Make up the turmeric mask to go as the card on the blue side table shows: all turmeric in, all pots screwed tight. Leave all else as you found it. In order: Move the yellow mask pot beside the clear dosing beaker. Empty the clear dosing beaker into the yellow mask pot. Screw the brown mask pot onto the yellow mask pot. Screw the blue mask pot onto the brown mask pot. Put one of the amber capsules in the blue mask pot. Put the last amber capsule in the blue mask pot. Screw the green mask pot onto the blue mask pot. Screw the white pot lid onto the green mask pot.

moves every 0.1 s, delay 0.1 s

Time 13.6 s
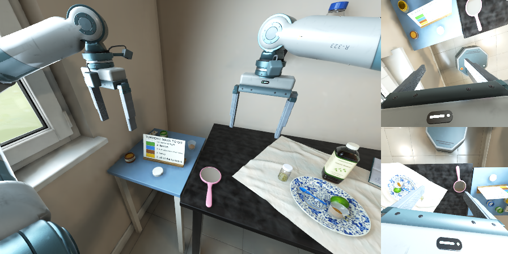C530 R552562350500600500413500548128e604508287 L439557355500600500588500452128e370523324

B554495521
B555495522
B555495522
B553496520
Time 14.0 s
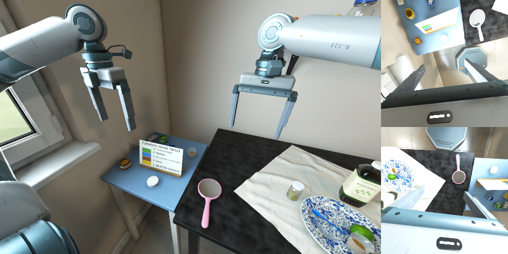C530 R551562350500600500413500548128e604508287 L439557354500600500588500452128e369524323

B549496519
B544496517
B537496515
B529497511
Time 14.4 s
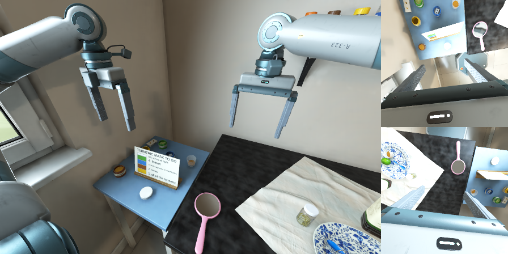C530 R551562349500600499413500548128e603507282 L439557354500600500588500452128e368524321

B520498508
B511499504
hold
R500498497
